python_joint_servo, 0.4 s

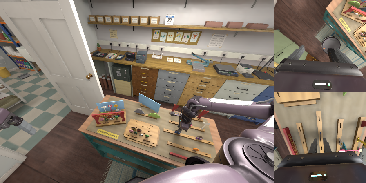R joints 76 89 -111 105 -55 -9 -127, 312 -446 104, 1 0 -100, 77 -63 0, 20. L joints -16 135 20 112 -69 39 134, 418 343 431, 0 0 -100, -1 -100 0, 110. Torso joints 896. Base. Head -22 42. Camera 119 -21 777, 69 -28 -66, -38 -93 0
right.servo_j([1.318, 1.548, -1.942, 1.830, -0.962, -0.149, -2.222])
right.gripper.move(0.020)
left.servo_j([-0.272, 2.363, 0.354, 1.961, -1.211, 0.677, 2.339])
left.gripper.move(0.110)
torso.move(0.896)
base.move(0.000, 0.000, 0.000)
head.move(-0.388, 0.735)

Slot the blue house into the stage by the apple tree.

right.servo_j([1.310, 1.550, -1.945, 1.819, -0.951, -0.146, -2.235])
left.servo_j([-0.270, 2.363, 0.354, 1.963, -1.212, 0.677, 2.340])
